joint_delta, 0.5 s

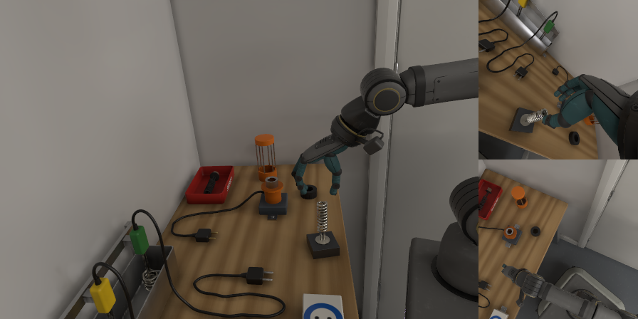R joints -11 -33 6 128 -5 49 13, 352 91 153, 0 -1 -100, 99 11 0, 43, tips 13 12 105, 18 67 106, 3 67 105. Torso joints 375. Base. Camera 200 674 512, 43 -79 -43, -90 -43 -12

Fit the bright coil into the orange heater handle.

R492501493599484403525479t500511500i500488500m501491500 B500500500
